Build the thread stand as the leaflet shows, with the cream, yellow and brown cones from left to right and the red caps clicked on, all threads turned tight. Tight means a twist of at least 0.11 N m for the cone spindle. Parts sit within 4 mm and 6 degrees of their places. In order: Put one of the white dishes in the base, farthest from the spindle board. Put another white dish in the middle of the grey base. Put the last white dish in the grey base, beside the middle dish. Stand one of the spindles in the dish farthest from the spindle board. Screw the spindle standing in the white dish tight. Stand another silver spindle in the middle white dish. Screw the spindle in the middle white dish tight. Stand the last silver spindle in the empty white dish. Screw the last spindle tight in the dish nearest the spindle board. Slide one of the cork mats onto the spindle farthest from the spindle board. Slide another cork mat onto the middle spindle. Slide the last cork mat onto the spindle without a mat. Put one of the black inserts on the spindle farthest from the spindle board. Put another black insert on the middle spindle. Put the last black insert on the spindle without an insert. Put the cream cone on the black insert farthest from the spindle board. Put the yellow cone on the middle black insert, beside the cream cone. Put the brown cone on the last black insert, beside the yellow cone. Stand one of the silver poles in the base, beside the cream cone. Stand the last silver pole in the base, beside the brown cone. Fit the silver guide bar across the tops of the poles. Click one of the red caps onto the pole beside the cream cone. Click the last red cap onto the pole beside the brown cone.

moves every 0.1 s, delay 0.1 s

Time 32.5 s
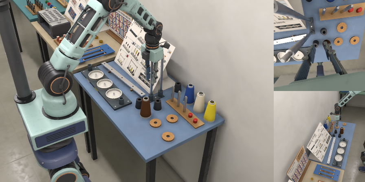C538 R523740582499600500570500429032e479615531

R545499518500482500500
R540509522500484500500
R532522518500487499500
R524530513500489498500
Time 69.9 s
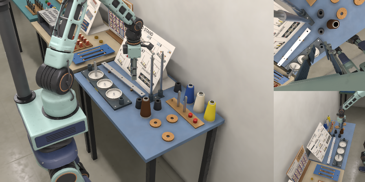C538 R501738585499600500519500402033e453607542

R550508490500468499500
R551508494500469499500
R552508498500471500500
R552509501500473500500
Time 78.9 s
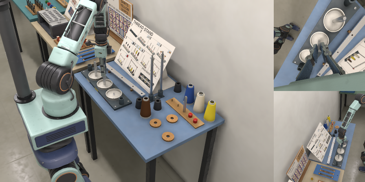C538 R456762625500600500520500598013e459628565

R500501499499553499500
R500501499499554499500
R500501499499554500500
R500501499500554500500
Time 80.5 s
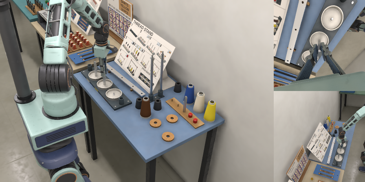C538 R456762625500600500478500402013e425629572

R500500499500554500500
R500500499499554500500
R500500499499554499500
R500500499499555499500
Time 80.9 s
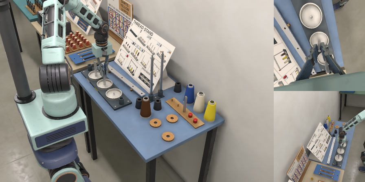C538 R456762625500600500414500449013e417632574

R500500499500551500500e479512504
R500500499500531500500
hold
R500500499499502499500
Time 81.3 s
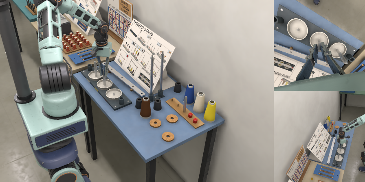C538 R456762625500600500402500522013e410636575

hold
hold
R500500500500497500510
R500500500500492500500
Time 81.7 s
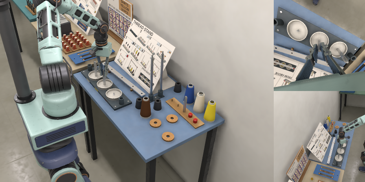C538 R456762625500600499404500527013e409637575

R500500500500474500500
R500500500500456500500
R500500500500449500500
R500500500500447500500
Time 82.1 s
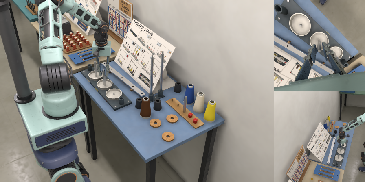C538 R456762624500600499400500500024e413634574

R500500501500446500500
R500500500500447500500
R500500500500447500500
R500500500500447500500
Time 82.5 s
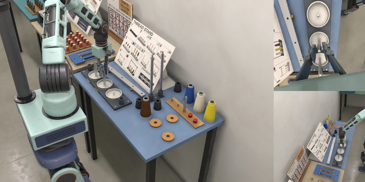C538 R456762625500600499439500421023e421631573

R500499501500447500500
R500500500500446500500
R500500500500447500500
R500500500500446500500
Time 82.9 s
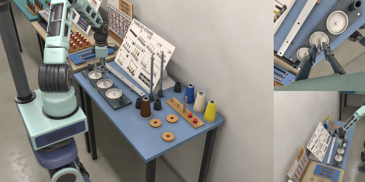C538 R456762625501600499514499401024e429628571

R500500500499447500500
R500500499499447500500
R500500500500447501500
R500500500500448501500
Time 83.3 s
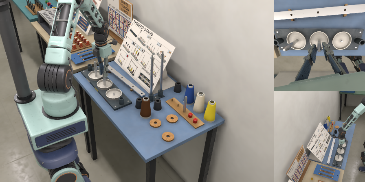C538 R456762624501600499575498434024e438627570

R500500500500447500500
R500500500500446500500e515501496
R500500500500447500500
R500500500500447500500
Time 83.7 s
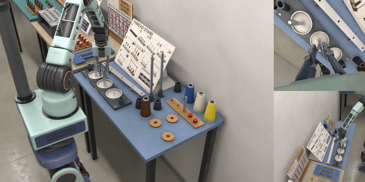C538 R456762625501600499598499518024e446627568

R500500500499447500500
R500501500499447500500
R500501500500447501500
R500500499500446501500
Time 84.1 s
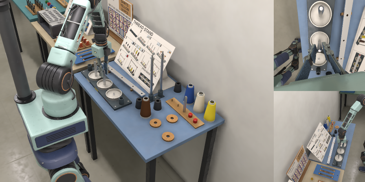C538 R456762625501600499555500583024e454628566

R500499500500446500500
R500500500500447500500
R500501500500447500500
R500500500500447500500
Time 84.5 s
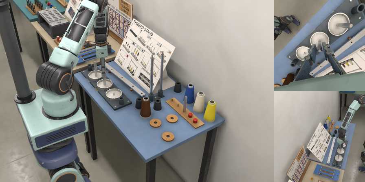C538 R456762625501600499488501599024e462630564

R500500500500447501500
R500500500500447501500
R500500500500448500500
R500500500500450500476
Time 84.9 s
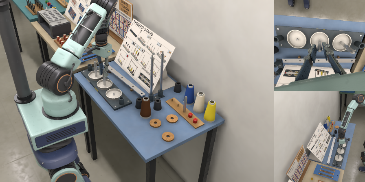C538 R456762625501600499414501552024e471634561

R500501500500466500500
hold
R500500500500517500500
R500500500500542500500
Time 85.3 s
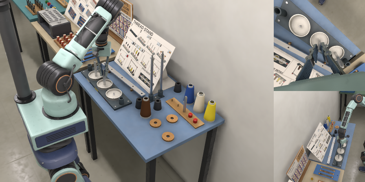C538 R456762625501600499400501504014e475637560

R500500500500553500500
R500500500500555500500e480488506
R500500500500554500500
R500500500500554499500
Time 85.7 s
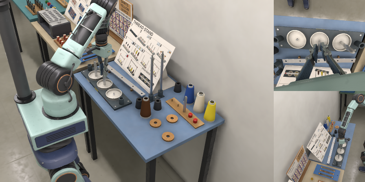C538 R456762625500600499427501568013e469633562

R500500500500554499500
R500500500500553499500
R500500499500554500500
R500500499500555500500
